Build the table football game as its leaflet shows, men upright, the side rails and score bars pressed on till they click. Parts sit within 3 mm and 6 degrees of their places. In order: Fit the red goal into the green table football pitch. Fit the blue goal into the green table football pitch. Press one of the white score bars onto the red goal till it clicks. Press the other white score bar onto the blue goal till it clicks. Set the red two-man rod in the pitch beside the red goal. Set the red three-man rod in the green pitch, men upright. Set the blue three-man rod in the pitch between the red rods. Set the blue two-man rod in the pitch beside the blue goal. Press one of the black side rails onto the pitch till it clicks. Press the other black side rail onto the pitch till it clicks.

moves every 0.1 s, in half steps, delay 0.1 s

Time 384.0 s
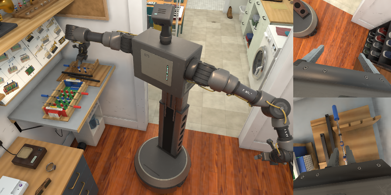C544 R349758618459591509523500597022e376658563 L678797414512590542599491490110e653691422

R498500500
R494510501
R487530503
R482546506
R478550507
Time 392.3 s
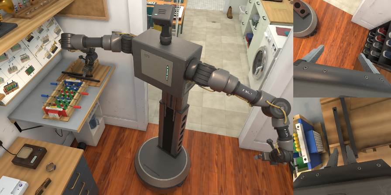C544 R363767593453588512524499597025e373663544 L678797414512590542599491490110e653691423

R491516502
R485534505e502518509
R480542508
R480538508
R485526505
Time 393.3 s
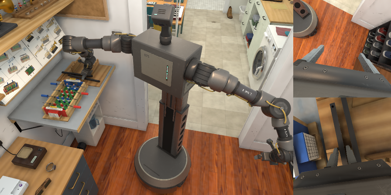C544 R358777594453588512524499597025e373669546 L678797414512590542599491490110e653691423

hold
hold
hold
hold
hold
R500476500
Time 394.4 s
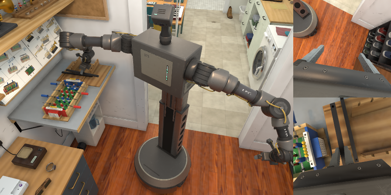C544 R358760593454588512524499597015e373659542 L678797414512590542599491490110e653691423

R498452446500466500500
R498476446500462500500
R498490446499460498500
R500496449499462498500
R500498447499460498500e503480507
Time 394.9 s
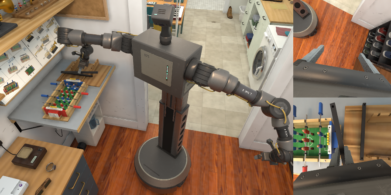C544 R358751580453588497493500600015e373651538 L678797414512590542599491490110e653691423

R503500445500460500500e505468515
R503500445500460500500e505470514
R503500445500462498500
R502500447500460498500
R501500445500460498500
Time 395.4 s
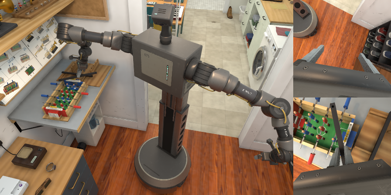C544 R359751566458589482460499591015e374645539 L678797414512590542599491490110e653691422

R502500447500460498500e502492490
R502500447500462498500e505478497
R504500448500462498500e505478495
R504500448500460498500
R504500448500460498500
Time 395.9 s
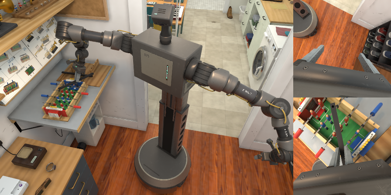C544 R360751552468590469431500572015e375642537 L678797414512590542599491490110e653691422

R502500447500462498500
R502500447500460498500
R504500450502460500500
R506500450502462500500
R506504448500462498500
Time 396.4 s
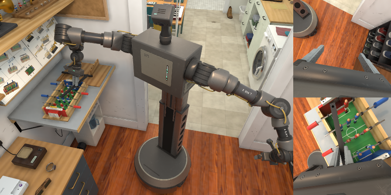C544 R361751539481590461410500544015e375642528 L678797414512590542599491490110e653691422

R505514446500462498500
R503524443500466500500
R502534457500478500500
R500538473500490500500e498538475
R500528492
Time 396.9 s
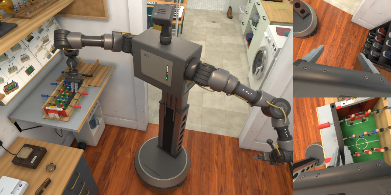C544 R362756527493591458402500518015e376646519 L678797414512590542599491490110e653691422

R500514498
hold
R500500500
hold
hold
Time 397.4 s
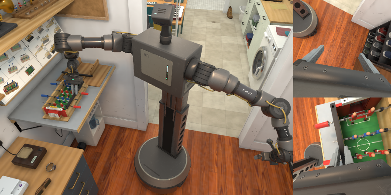C544 R362759526493591458402500518015e376650517 L678797414512590542599491490110e653691422

hold
hold
R500502500502498500500
R500504500
R500506500
R500506500
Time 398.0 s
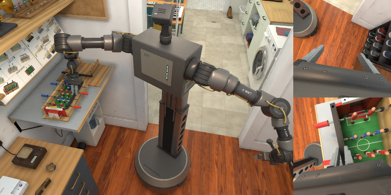C544 R362760526493591459401500517015e376651516 L678797414512590542599491490110e653691422

R500508500
R500510502
R500514502
R500516502
hold
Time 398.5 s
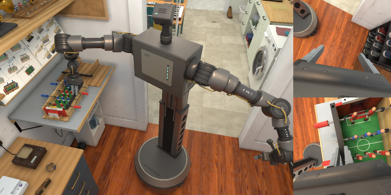C544 R362761526492591458401499517015e375652517 L679798414512590542599491490110e653691422

hold
R500508502
R500500502
R499498504
R499498506502502499500
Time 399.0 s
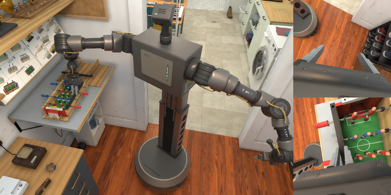C544 R361761526493591458401500517015e375651517 L678797414512590542599491490110e653691422

R501502504
R501506502
R500510500
R498512501
hold
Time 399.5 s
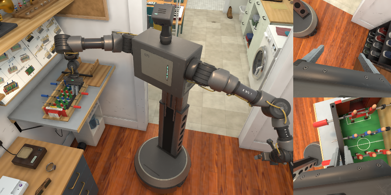C544 R362762526493591459402500518015e375652517 L678797414512590542599491490110e653691422

R500504502
hold
hold
R498512500
R498518500
R499524498504500499500
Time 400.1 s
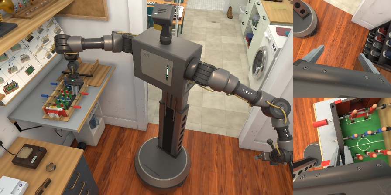C544 R362762526493591459402500518015e375653517 L678797414512590542599491490110e653691422

R499530498
R499530498
R499528498
R498518500
R498508501500500498500
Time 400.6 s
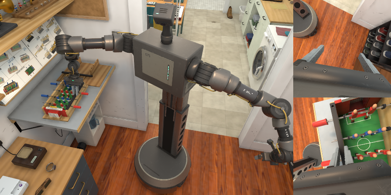C544 R362762526492591459402499518015e375654517 L679798414512590542599492490110e653691422

R498502501
R498496501500500498500
hold
hold
hold
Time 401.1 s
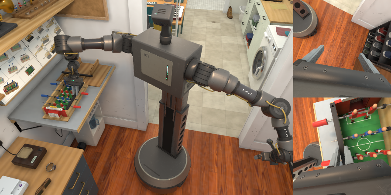C544 R362762526493591459402500518015e375653517 L678797414512590542599491490110e653691422

R498498501
R498500501500500500511
hold
hold
hold
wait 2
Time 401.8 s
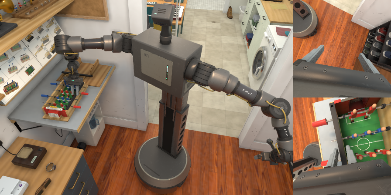C544 R361762526492591459402500518026e375653517 L678797414512590542599491490110e653691422

R501474502
R499450512502502500500
R496444536508512502500
R492456560515524506500
R492472568519532508500
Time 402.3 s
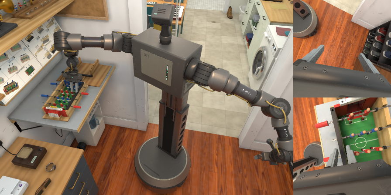C544 R361755530491592461402499521026e376647516 L678797414512590542599491490110e653691422

R490484568519534508500
R489494565519536508500
R489498565517536508500e502494500
R490500568515538508500e499502504
R492500570511540507500
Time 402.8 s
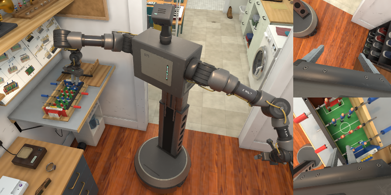C544 R358750546475595481413487548026e377643515 L678797414512590542599491490110e653691422

R492500570507540506500
R492500570504540507500
R492500570503540505500
R494500570499540504500
R494500570497540503500
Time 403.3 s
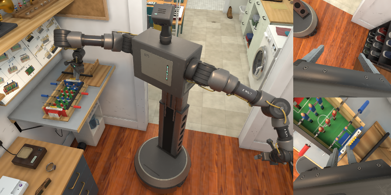C544 R356750564467594497436479574026e376645520 L678797414512590542599491490110e653691422

R494500570495540503500
R494500568493540503500
R495500567491540502500
R493500566489540504500
R493502566489538504500
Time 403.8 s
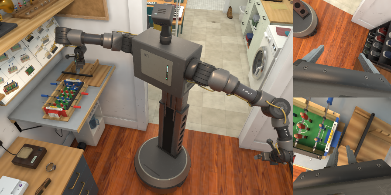C544 R355750582465594505466483592026e374646531 L678797414512590542599491490110e653691422

R491508566488538505500
R489512565488538505500
R484520558488538507500
R481530555488538507500e504514561
R474544547489536510500e506522563
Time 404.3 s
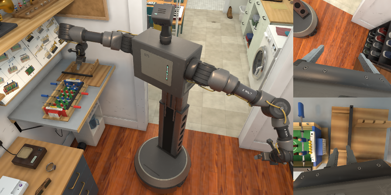C544 R352753598463593507500493600026e374648547 L678797414512590542599491490110e653691422

R469556544491532510500
R470558530494522507500
R475548519
R484530507
R494512501
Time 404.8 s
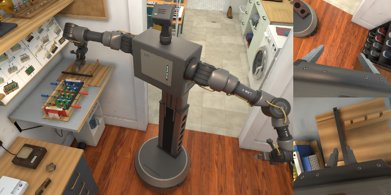C544 R345766607459591509523500597026e375656560 L678797414512590542599491490110e653691422

hold
hold
hold
hold
R492520500
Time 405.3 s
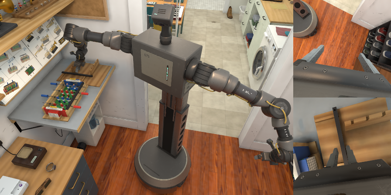C544 R344767608459591509523500597026e375657560 L678797414512590542599491490110e653691422

R483536502
R481544504
R482540506
R489526504
R495514503
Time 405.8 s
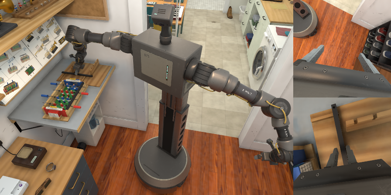C544 R341775608459591509522500597026e376662564 L678797414512590542599491490110e653691422

hold
hold
hold
R498500500500500502474
hold
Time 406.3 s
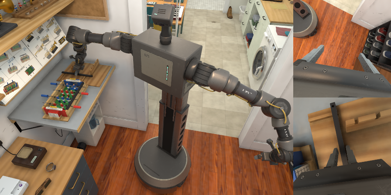C544 R340777608459591509522500597026e376663565 L678797414512590542599491490110e653691422

R500500500500500500500
hold
hold
hold
hold
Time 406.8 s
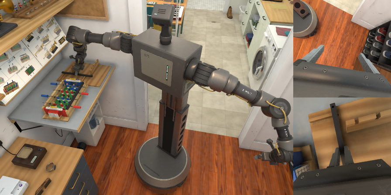C544 R340777608459591509522500597015e376663565 L678797414512590542599491490110e653691422

hold
R500478500
R500450500
R499420496
R498402491500498500500
R490406471500490500500
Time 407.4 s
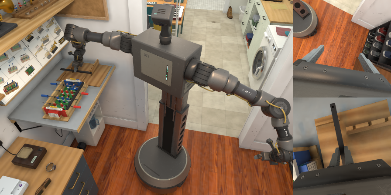C544 R340765608459591509522500597015e375658561 L678797414512590542599491490110e653691422

R482422453500478500500
R479452442500468500500
R479474440500464500500
R479492442500462500500
R480498444500460500500
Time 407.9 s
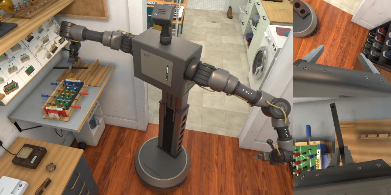C544 R336751595458591500500499600015e375648550 L678797414512590542599491490110e653691422

R481500442498460500500
R481500440498460500500
R481500440500460500500
R481500440500460500500e498502489
R481500440500462500500e499498494
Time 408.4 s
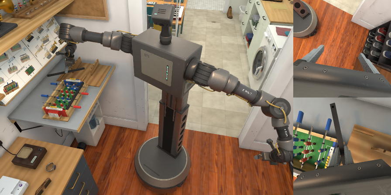C544 R331751581461591486465500594015e374649546 L678797414512590542599491490110e653691422

R483500441498462500500e498506491
R483498442500460500500e497510487
R483498442500460502500
R483500441500460502500
R485500443498462500500
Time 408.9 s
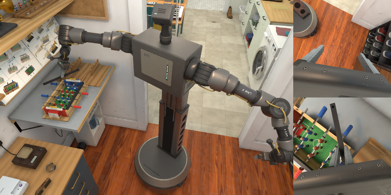C544 R326751566468591473435500576015e373650544 L678797414512590542599491490110e653691422

R485500443498462500500
R483498442500460500500
R483498442500460500500
R485500443500460500500
R484502445500462500500
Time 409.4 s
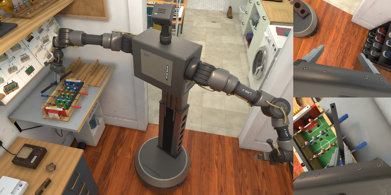C544 R322751551480591463413500549015e373654541 L678797414512590542599491490110e653691422

R485504443500462500500
R481514440500464500500
R482524438500468500500
R486536454500478500500
R492540473
